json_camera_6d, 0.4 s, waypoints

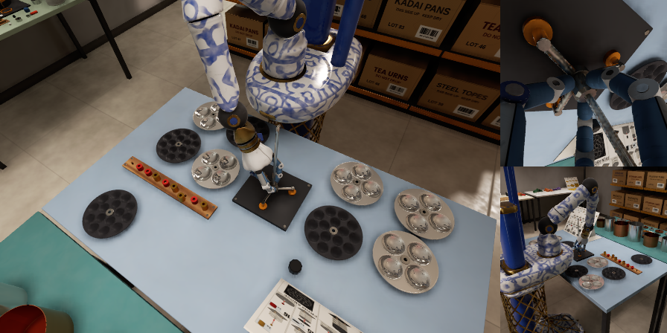R 66 52 789, 43 72 55, 71 10 -69, 21, tips 0 -19 144, 17 1 144, -15 11 147. Base. Camera 1515, -3 -58 -82
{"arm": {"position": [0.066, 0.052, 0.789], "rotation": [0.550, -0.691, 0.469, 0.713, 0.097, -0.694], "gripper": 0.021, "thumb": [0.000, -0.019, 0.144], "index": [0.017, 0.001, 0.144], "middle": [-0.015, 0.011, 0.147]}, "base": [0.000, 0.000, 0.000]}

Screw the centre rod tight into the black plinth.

{"arm": {"position": [0.066, 0.053, 0.789], "rotation": [0.550, -0.691, 0.469, 0.713, 0.097, -0.694], "gripper": 0.005, "thumb": [0.000, 0.001, 0.133], "index": [-0.017, 0.004, 0.127], "middle": [0.011, -0.015, 0.123]}, "base": [0.000, 0.000, 0.001]}
